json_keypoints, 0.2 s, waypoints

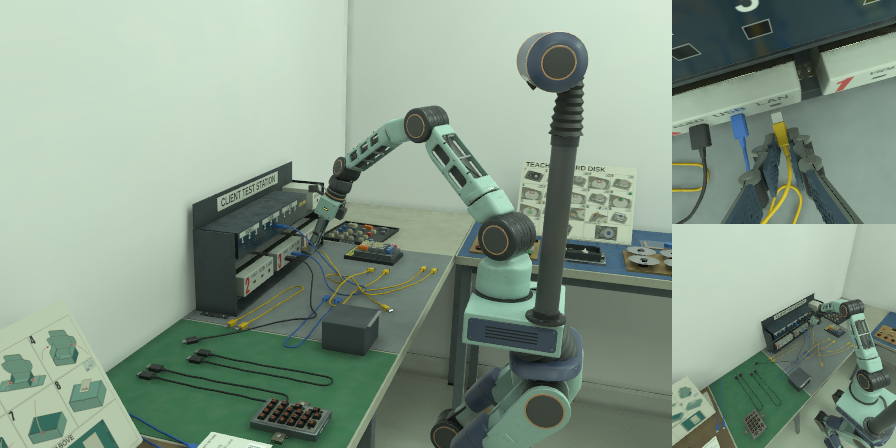R 643 -275 888, 39 0 -92, 0 -100 0, 13. Base. Camera -80 1624 1536, 31 -91 -27, -95 -33 2
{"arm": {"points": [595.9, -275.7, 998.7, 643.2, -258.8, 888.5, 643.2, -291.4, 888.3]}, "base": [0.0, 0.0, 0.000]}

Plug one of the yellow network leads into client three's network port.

{"arm": {"points": [602.7, -275.4, 997.9, 649.6, -265.5, 887.4, 649.5, -285.5, 887.4]}, "base": [0.2, 0.0, 0.000]}
